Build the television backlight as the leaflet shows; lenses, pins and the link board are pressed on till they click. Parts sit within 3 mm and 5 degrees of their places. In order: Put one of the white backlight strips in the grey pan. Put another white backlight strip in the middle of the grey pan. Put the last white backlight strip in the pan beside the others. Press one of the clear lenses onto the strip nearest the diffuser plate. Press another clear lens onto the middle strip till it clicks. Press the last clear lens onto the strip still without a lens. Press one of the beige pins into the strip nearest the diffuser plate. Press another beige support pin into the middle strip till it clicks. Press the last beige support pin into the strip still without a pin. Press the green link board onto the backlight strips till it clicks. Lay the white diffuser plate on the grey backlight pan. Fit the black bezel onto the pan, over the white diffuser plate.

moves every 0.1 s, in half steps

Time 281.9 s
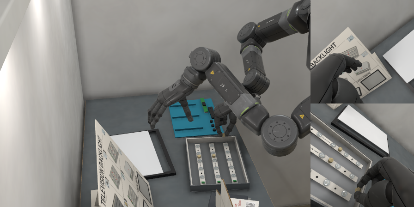C527 R549742654494600500400494497000t515536624i517557626m507545563r490543556l478542551e585683733 L502692596500600500600500509096t515512623i521394624m504394625r487393622l472396602e573679545

R512500395500504500500e459558403
R510504413e468544413
R509514438500502502500
R505524464t504518494r500501500
R503520486
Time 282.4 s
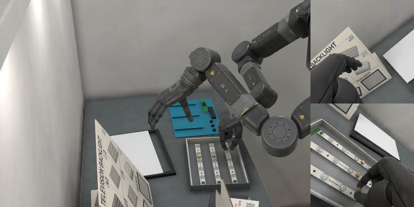C527 R551745635494600500400494499000t516536624i517557626m507545563r490543556l478542551e579693715 L502693596500600500600500509096t515512623i521394624m504394625r487393622l472396602e573679545

hold
hold
hold
hold
hold
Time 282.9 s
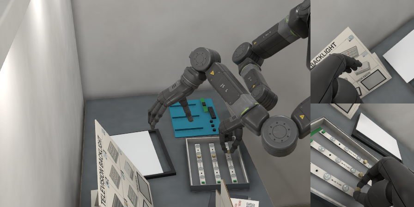C527 R551746635493600500400493499000t518536625i517557626m507545563r490543556l478542551e579694714 L502693596500600500600500509096t515512623i521394624m504394625r487393622l472396602e573679545

R502500502502500500500t502523491i503478490
R502502502504500500500t501524490i503476489
R502502502504500500500
R502502502504500500500t501524490l500500499
hold
